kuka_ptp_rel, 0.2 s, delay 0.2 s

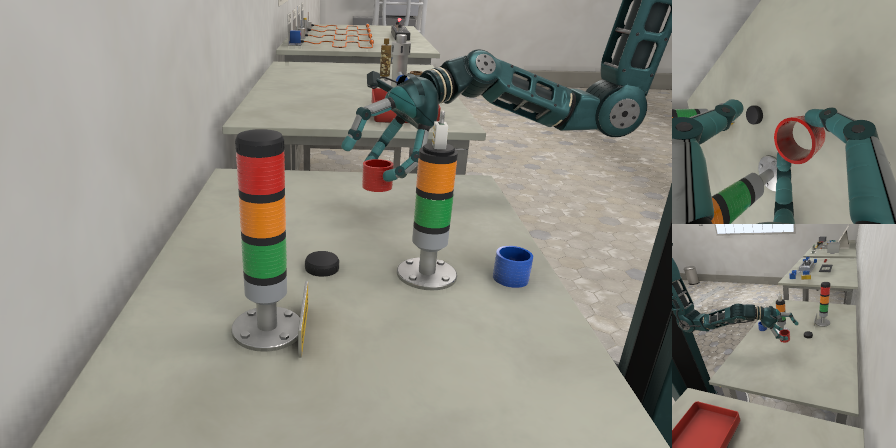R joints -13 0 110 42 -39 141, 523 195 120, 50 40 -77, -60 -48 -64, 71, tips 0 -60 153, 31 18 153, -31 18 152. Torso joints 681. Base. Camera 419 1092 424, 16 -89 -42, -98 -19 2

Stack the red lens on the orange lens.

PTP_REL {A1 -2.35, A2 4.78, A3 3.88, A4 0.17, A5 -7.92, A6 3.51}
GRIP(56.2)
